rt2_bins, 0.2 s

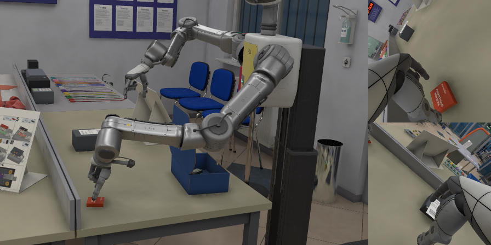R 589 -206 262, 0 0 -100, 92 40 0, 52, tips 11 4 134, 16 98 136, 7 47 80, -11 44 72. L 716 388 47, 26 -2 -96, -4 100 -3, 51, tips 11 -5 134, 16 -97 135, 7 -47 80, -11 -44 71. Base. Camera 609 1840 667, -12 -96 -25, -99 11 5

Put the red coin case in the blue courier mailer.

0 128 128 128 128 128 128 126 128 128 128 128 128 128 128 128 128 128 128 128 128 128 124 128 128 128 129 128 128 128 128 128 128 128 128 128 128 128 128 128 128 128
